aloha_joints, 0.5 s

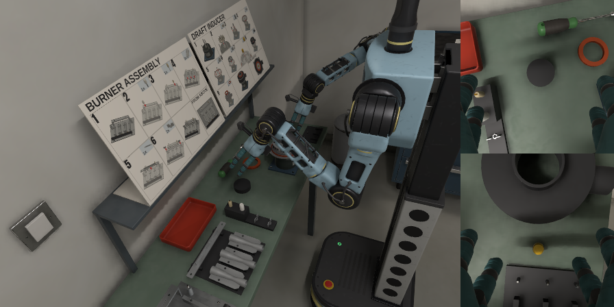R joints 30 66 -62 125 39 -68 145, 411 -239 62, 34 3 -94, 9 -100 0, 112, tips 18 -66 131, 19 65 131, -19 47 136, -19 -47 136. L joints 2 -2 -3 134 4 -106 81, 448 190 185, 49 -12 -87, -24 -97 1, 112, tips 19 66 131, 19 -66 131, -19 -66 131, -19 65 131. Torso joints 781. Base. Camera 44 921 876, 43 -66 -62, -88 -45 -13
[0.032, -0.043, -0.054, 2.339, 0.065, -1.856, 1.414, 1.00, 0.019, 0.066, 0.131, 0.019, -0.066, 0.131, -0.019, -0.066, 0.131, -0.019, 0.065, 0.131, 0.526, 1.154, -1.083, 2.177, 0.678, -1.180, 2.539, 1.00, 0.018, -0.066, 0.131, 0.019, 0.065, 0.131, -0.019, 0.047, 0.136, -0.019, -0.047, 0.136, 0.781, 0.000, 0.000, 0.000]

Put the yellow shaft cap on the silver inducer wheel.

[0.032, -0.043, -0.054, 2.339, 0.065, -1.856, 1.414, 1.00, 0.019, 0.066, 0.131, 0.019, -0.066, 0.131, -0.019, -0.066, 0.131, -0.019, 0.066, 0.131, 0.518, 1.115, -1.095, 2.113, 0.658, -1.152, 2.521, 1.00, 0.019, -0.066, 0.131, 0.019, 0.066, 0.131, -0.019, 0.036, 0.137, -0.019, -0.036, 0.137, 0.781, 0.000, 0.000, 0.000]
